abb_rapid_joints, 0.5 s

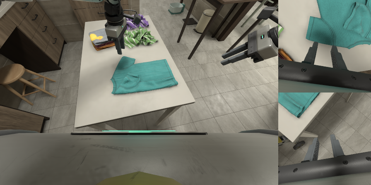R joints -14 106 2 105 -56 55 -59, 416 -370 986, 26 38 -89, 90 -43 7, 30. L joints 105 18 -115 75 -71 75 -54, 521 91 955, 0 0 -100, -97 26 0, 35. Torso joints 414. Base. Head 0 62. Camera 104 0 1268, 47 0 -88, 0 -100 0
T_ROB_R: MoveAbsJ [-14.0,106.0,2.4,105.4,-56.3,54.8,-58.6], vmax, fine, tool0;
T_ROB_R: g_MoveTo 30.2;
T_ROB_L: MoveAbsJ [104.8,18.1,-115.0,75.0,-70.5,74.7,-53.6], vmax, fine, tool0;
T_ROB_L: g_MoveTo 34.5;
Set_torso [414.2];
Set_base [0.0,0.0,0.0];
Set_head [-0.1,62.0];

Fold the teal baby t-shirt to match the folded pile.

T_ROB_R: MoveAbsJ [7.8,88.6,-17.3,100.9,-55.0,59.3,-60.9], vmax, fine, tool0;
T_ROB_L: MoveAbsJ [104.7,18.2,-114.6,75.0,-70.8,75.0,-53.6], vmax, fine, tool0;
Set_torso [413.3];
